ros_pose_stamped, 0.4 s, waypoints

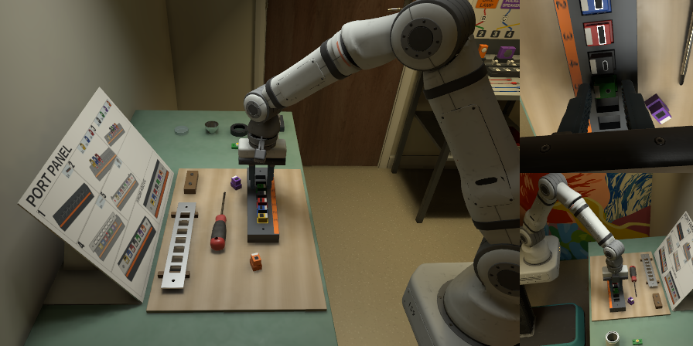R 468 -355 62, 0 0 -100, 100 -4 0, 31. Base. Camera 529 409 674, -6 -80 -60, -100 5 3
pose: {position: {x: 0.4683, y: -0.3554, z: 0.0617}, orientation: {x: 0.720, y: 0.694, z: -0.002, w: 0.001}}
gripper: {position: 0.0308}
base: {forward: 0.0000, left: 0.0000, turn_left: 0.000}

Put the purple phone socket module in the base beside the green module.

pose: {position: {x: 0.4855, y: -0.3707, z: 0.0819}, orientation: {x: 0.835, y: 0.543, z: 0.024, w: 0.084}}
